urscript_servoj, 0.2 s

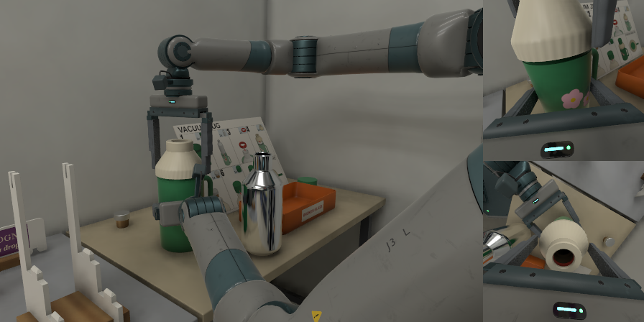R joints 89 36 -89 83 89 -90 -37, 693 -242 197, 0 0 -100, 100 -10 0, 128. L joints 35 -2 -52 77 -153 24 -1, 705 -258 91, 59 -77 -24, -80 -61 0, 109. Torso joints 727. Camera 295 502 387, 31 -93 -21, -95 -31 0
servoj([1.5544, 0.6311, -1.5544, 1.4573, 1.5509, -1.5743, -0.6452]) # right
rq_move(0) # right
servoj([0.6101, -0.0338, -0.9116, 1.3444, -2.6646, 0.4192, -0.0222]) # left
rq_move(38) # left
set_torso([0.727])

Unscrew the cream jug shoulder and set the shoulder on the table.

servoj([1.5487, 0.6287, -1.5523, 1.4508, 1.5484, -1.5735, -0.0297]) # right
servoj([0.6106, -0.0338, -0.9153, 1.3366, -2.6610, 0.4118, -0.0243]) # left
rq_move(58) # left
set_torso([0.730])
